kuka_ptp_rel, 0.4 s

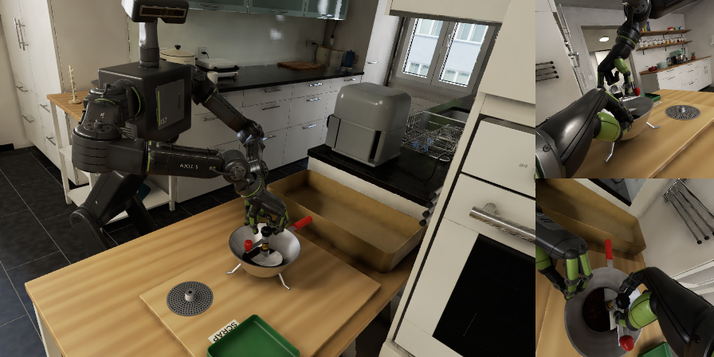R joints 93 57 -100 93 90 -46 2, 553 -253 973, -1 -1 -100, 82 57 -2, 38, tips 15 20 124, 24 73 125, 6 73 125, -10 40 63, -22 39 58. L joints 52 15 -79 86 29 -10 50, 481 -186 930, 7 -72 -69, -62 51 -59, 0, tips 14 -42 123, 24 -49 124, 5 -53 124, -10 -43 56, -22 -42 51. Torso joints 451. Base. Camera 766 -1016 1527, -25 86 -45, 94 33 10

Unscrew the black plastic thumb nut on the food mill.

R: PTP_REL {A1 5.96, A2 -3.65, A3 -6.85, A4 8.47, A5 -26.12, A6 -12.09, A7 54.04}
R: GRIP(38.6)
R: SET_ring({ring_x 0.0, ring_y 0.0, ring_z 2.4})
R: SET_little({little_x 0.5, little_y -0.8, little_z 1.1})
L: PTP_REL {A1 0.54, A2 0.15, A3 0.11, A4 0.66, A5 0.29, A6 -0.69, A7 0.25}
SET_torso({t1 -5.8})
